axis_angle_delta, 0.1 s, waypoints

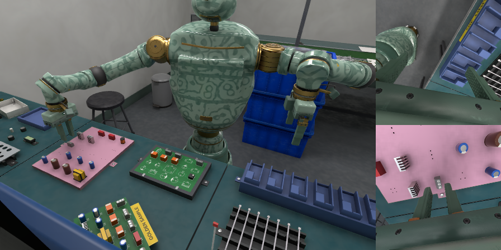R 460 -508 53, 0 0 -100, 97 -23 0, 25. L 405 311 171, -1 0 -100, 100 1 -1, 110. Base. Camera 1070 102 574, -82 -17 -54, -21 98 2

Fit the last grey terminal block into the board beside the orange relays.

right position: 0.0 0.0 -2.5; rotation: 0.41 0.17 -0.90 0.5
left position: 0.0 0.0 0.0
base: 0.0 0.0 0.0
